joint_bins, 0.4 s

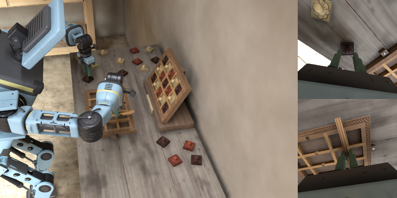R joints 120 25 -90 95 -90 91 69, 522 -91 75, -1 -1 -100, 1 -100 1, 11. L joints 111 68 -82 127 -94 91 -93, 410 304 58, 0 0 -100, 48 -88 0, 36. Torso joints 353. Base. Camera 385 -1309 1238, 18 73 -66, 98 -22 3

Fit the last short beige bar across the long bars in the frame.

126 81 129 104 126 127 153 0 128 128 128 128 128 128 128 84 128 128 128 128
